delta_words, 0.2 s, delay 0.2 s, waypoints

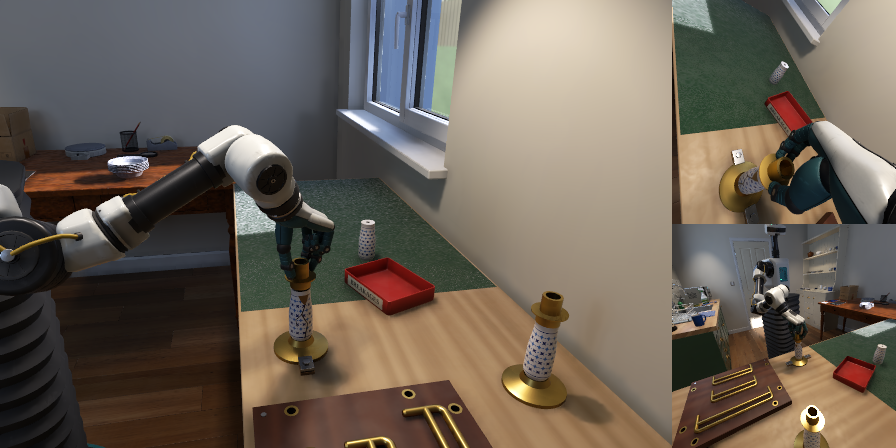R -55 359 706, -1 100 0, 57 1 82, 30, tips 15 25 124, 24 69 125, 7 70 125, -10 41 57, -21 40 52. Base. Camera 526, 1 37 93, 100 -2 0

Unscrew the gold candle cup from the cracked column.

R away 2 cw 52 open 1t500500500i501501500m500500500r500501501l500500502 B500499500
